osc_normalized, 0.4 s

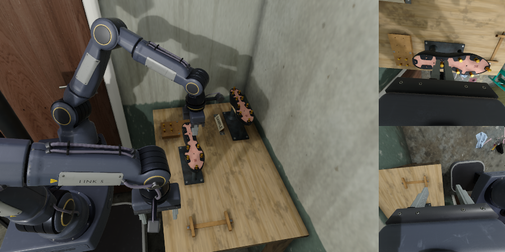R 356 -258 230, 0 0 -100, -100 0 0, 70. L 512 78 192, 0 0 -100, 0 -100 0, 8. Base. Camera 379 -559 869, 12 70 -71, 99 -16 1

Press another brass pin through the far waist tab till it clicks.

[0.000, 0.000, 0.000, 0.000, 0.000, 0.000, -0.27, 0.003, 0.003, -0.073, 0.000, 0.000, 0.000, 0.99, 0.000, 0.000, 0.000]
